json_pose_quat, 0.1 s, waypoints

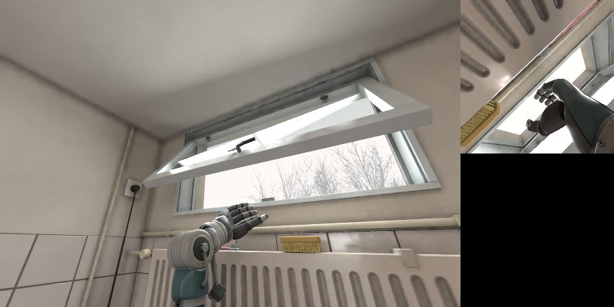R 313 -572 1814, -70 -60 38, 69 -70 17, 46, tips 15 17 125, 21 77 125, 4 78 125, -12 78 122, -27 80 109. Camera 91 -65 1746, 48 -76 44, -85 -53 0
{"arm": {"position": [0.313, -0.572, 1.814], "rotation": [0.361, 0.539, 0.144, -0.747], "gripper": 0.046, "thumb": [0.015, 0.017, 0.125], "index": [0.021, 0.077, 0.125], "middle": [0.004, 0.078, 0.125], "ring": [-0.012, 0.078, 0.122], "little": [-0.027, 0.080, 0.109]}}

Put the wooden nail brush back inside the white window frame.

{"arm": {"position": [0.292, -0.582, 1.798], "rotation": [0.229, 0.586, 0.120, -0.768], "thumb": [0.015, 0.016, 0.125], "ring": [-0.012, 0.078, 0.121]}}
